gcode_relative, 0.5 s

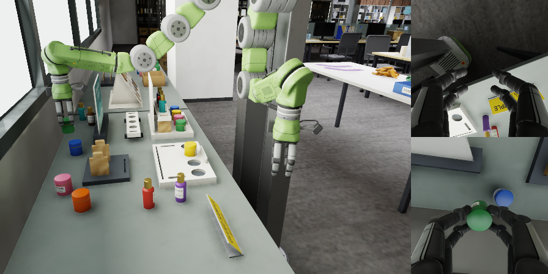R 622 -312 118, 0 0 -100, 13 99 0, 27, tips 19 -21 146, 18 22 146, -18 22 146, -18 -23 146. L 145 375 130, 0 0 -100, 65 76 0, 45, tips 18 31 146, 18 -30 146, -18 -30 147, -18 31 146. Base. Camera 708 912 536, -46 -79 -39, -87 49 3

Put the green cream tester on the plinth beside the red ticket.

T1 G91 G1 X-60.3 Y98.6 Z11.3 A-0.3 B0.2 C-19.8 S12.5
T2 G91 G1 X-0.1 Y0.8 Z-0.3 A0.0 B0.0 C0.0 S45.3
